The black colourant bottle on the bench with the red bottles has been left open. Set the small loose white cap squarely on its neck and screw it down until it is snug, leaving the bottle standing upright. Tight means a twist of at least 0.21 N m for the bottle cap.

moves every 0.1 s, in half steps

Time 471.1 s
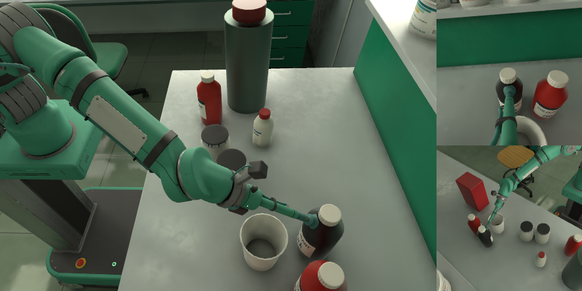C550 R544647313581559497502492400040e408562363

hold
hold
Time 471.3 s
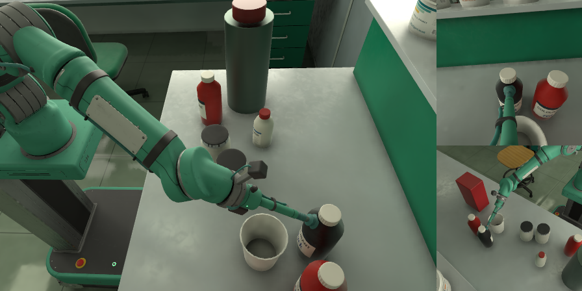C550 R543647313580559497502492400040e408562363

R498498501
R494494501
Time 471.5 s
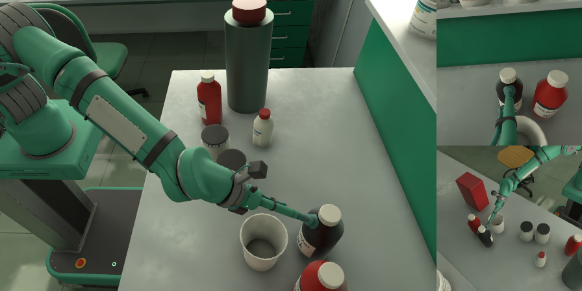C550 R543647314580559497502492400040e408562363

R487486500
R478474500
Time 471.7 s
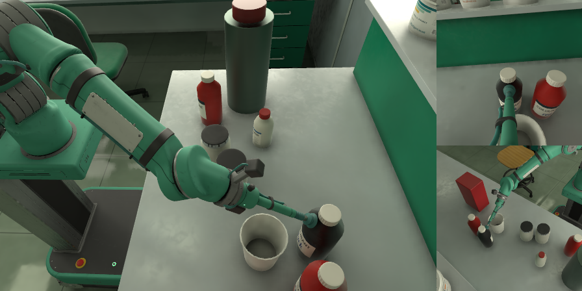C550 R542646314581559497502492400040e407561363

R463454503
R453434504
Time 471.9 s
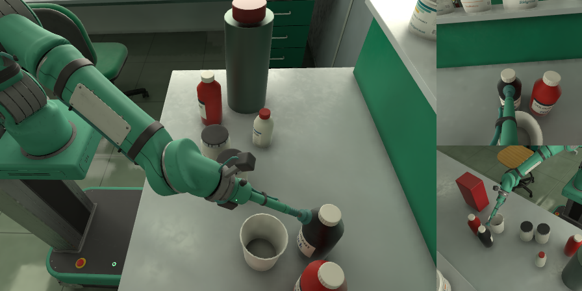C550 R537640314581559497502492400040e403557364

R450422503
R453422501
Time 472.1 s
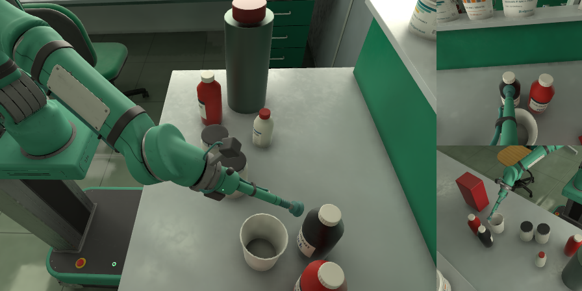C550 R533633314581559497502492400040e398552367

R464432500
R478446500
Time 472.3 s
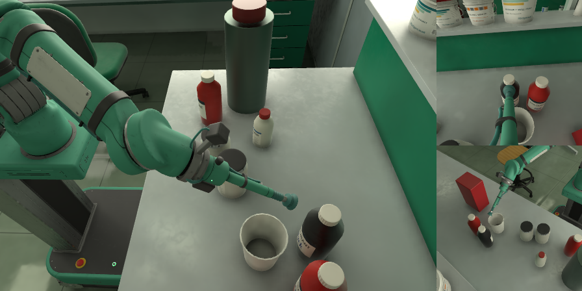C550 R528624314581559497502492400040e393547369

R490472503
R496490502
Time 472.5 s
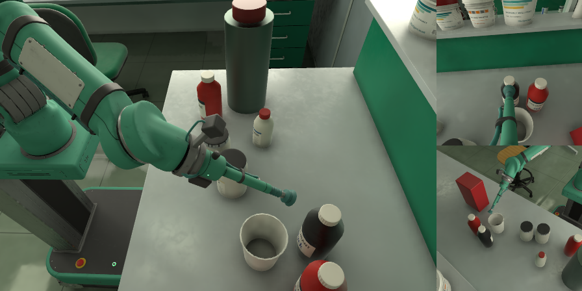C550 R528622314581559497502492400040e392545370

hold
hold
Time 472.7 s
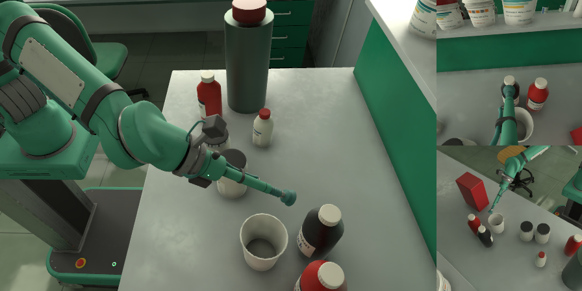C550 R527622314580559497502492400040e392545370

R500498500
hold
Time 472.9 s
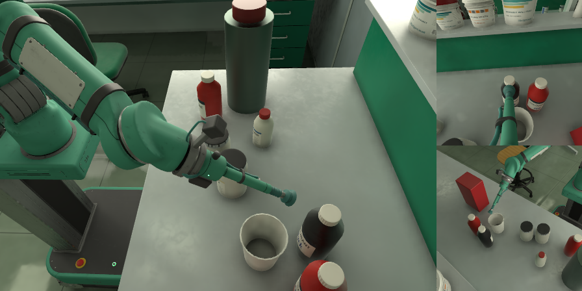C550 R528622314580559497502492400040e392545369

R497496499
hold
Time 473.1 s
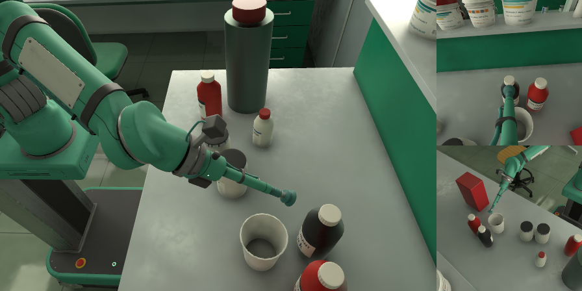C550 R527622314580559497502492400040e392545369

R498496501
hold
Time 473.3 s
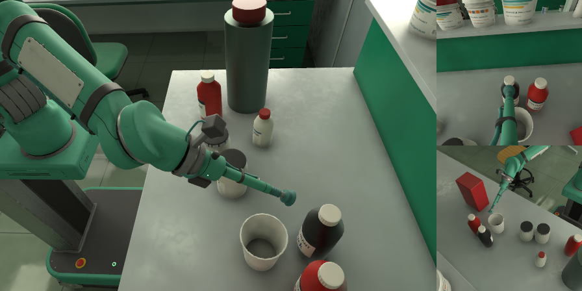C550 R527622314580559497502492400040e392545369

hold
hold
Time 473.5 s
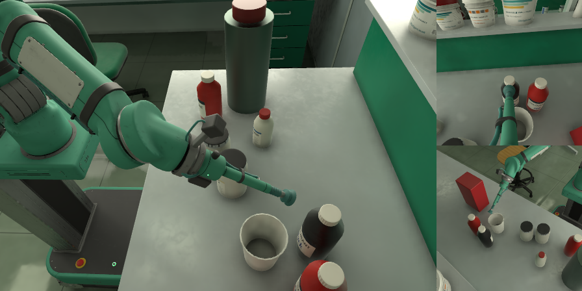C550 R527622314580559497502492400040e392545369

hold
hold
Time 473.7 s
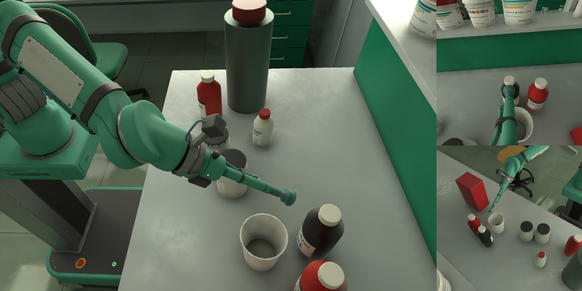C550 R527622314580559497502492400040e392545369

hold
hold
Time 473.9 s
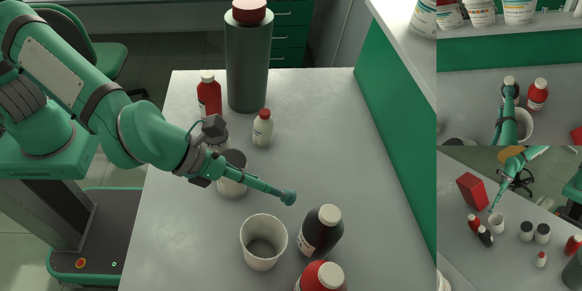C550 R527622314580559497502492400040e392545369

hold
hold
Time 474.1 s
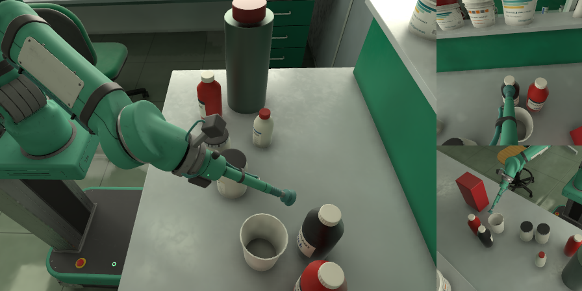C550 R527622314580559497502492400040e392545369

hold
hold
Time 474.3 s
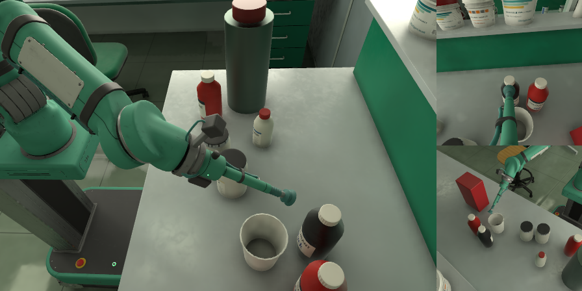C550 R527622314580559497502492400040e392545369

hold
hold
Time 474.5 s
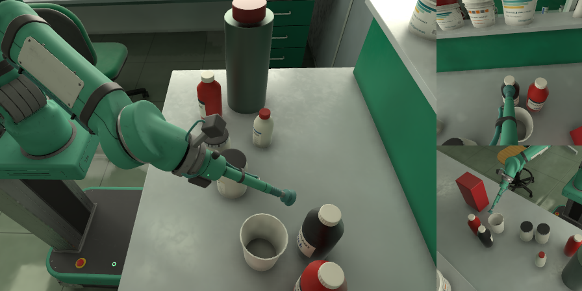C550 R527622314580559497502492400040e392545369

done
